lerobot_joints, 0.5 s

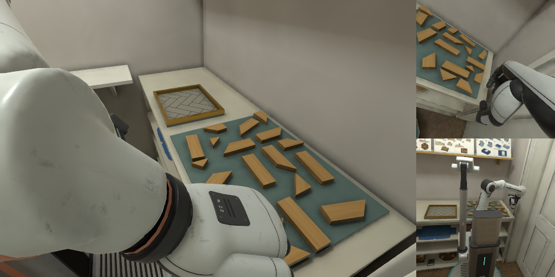R joints 70 2 105 18 70 -96, 348 -424 997, -1 2 -100, 99 -15 -2, 26, tips 23 33 155, 23 100 156, 9 62 106, -14 57 94, -30 55 85. Torso joints 404. Base. Camera 274 -530 1326, 31 73 -61, 92 -40 0
{"j1.pos": 69.9, "j2.pos": 2.2, "j3.pos": 105.4, "j4.pos": 17.9, "j5.pos": 70.1, "j6.pos": -96.0, "grip.pos": 19, "thumb_x.pos": 22.9, "thumb_y.pos": 33.2, "thumb_z.pos": 154.8, "index_x.pos": 23.4, "index_y.pos": 99.9, "index_z.pos": 156.1, "middle_x.pos": 8.8, "middle_y.pos": 61.9, "middle_z.pos": 105.6, "ring_x.pos": -13.9, "ring_y.pos": 57.2, "ring_z.pos": 93.9, "little_x.pos": -30.4, "little_y.pos": 55.5, "little_z.pos": 84.8, "t1.pos": 404.1, "forward.pos": 0.0, "left.pos": 0.0, "turn_left.pos": 0.0}

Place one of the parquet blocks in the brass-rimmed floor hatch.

{"j1.pos": 52.3, "j2.pos": 6.0, "j3.pos": 106.8, "j4.pos": 16.7, "j5.pos": 43.1, "j6.pos": -56.8, "grip.pos": 19, "thumb_x.pos": 23.0, "thumb_y.pos": 33.1, "thumb_z.pos": 154.8, "index_x.pos": 23.1, "index_y.pos": 100.0, "index_z.pos": 156.1, "middle_x.pos": 8.8, "middle_y.pos": 61.9, "middle_z.pos": 105.4, "ring_x.pos": -13.9, "ring_y.pos": 57.2, "ring_z.pos": 94.0, "little_x.pos": -30.1, "little_y.pos": 55.3, "little_z.pos": 84.9, "t1.pos": 404.1, "forward.pos": 0.0, "left.pos": 0.0, "turn_left.pos": 0.0}
